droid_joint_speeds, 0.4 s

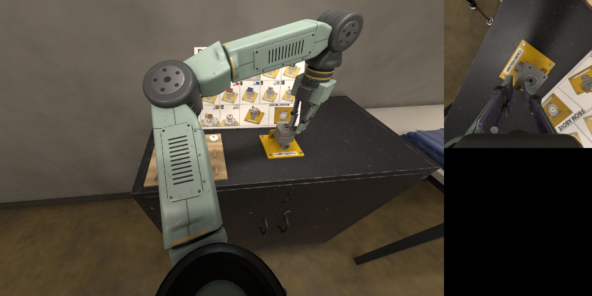R joints -21 115 77 92 64 101 -25, 652 -247 111, 0 0 -100, 78 62 0, 19. Torso joints 591. Camera 237 -1 423, 71 -1 -71, -2 -100 0

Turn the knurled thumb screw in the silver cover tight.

[-0.01, 0.03, 0.02, 0.00, -0.03, -0.02, -1.96, 0.84, -0.001]
